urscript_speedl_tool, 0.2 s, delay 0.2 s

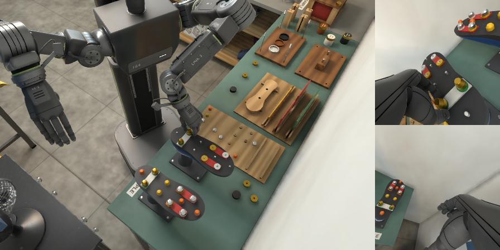R -285 539 361, 0 100 0, 52 0 -85, 81, tips 13 -10 103, 18 89 104, 3 90 105, -11 90 102, -24 88 86. L 20 817 517, -1 100 1, -75 -1 66, 14, tips 12 -21 105, 13 -58 106, 5 -37 61, -8 -34 53, -18 -32 48. Base. Camera 1015, 1 83 55, 100 -2 0

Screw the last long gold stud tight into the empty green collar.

speedl(in_tool([0.000, 0.002, 0.000, 0.00, 0.00, 0.00]), a=5) # right
rq_move(0) # right
set_thumb([0.000, 0.000, 0.000]) # right
set_index([0.000, 0.000, 0.000]) # right
set_middle([0.000, 0.000, 0.000]) # right
set_ring([0.000, 0.000, 0.000]) # right
set_little([0.000, 0.000, 0.000]) # right
speedl(in_tool([0.000, 0.001, -0.002, -0.01, 0.02, -0.16]), a=5) # left
rq_move(255) # left
set_thumb([0.000, -0.008, -0.005]) # left
set_index([0.003, 0.011, -0.007]) # left
set_middle([0.000, 0.000, 0.000]) # left
set_ring([0.000, 0.000, 0.000]) # left
set_little([0.000, 0.000, 0.000]) # left
set_base([0.000, 0.000, 0.00])
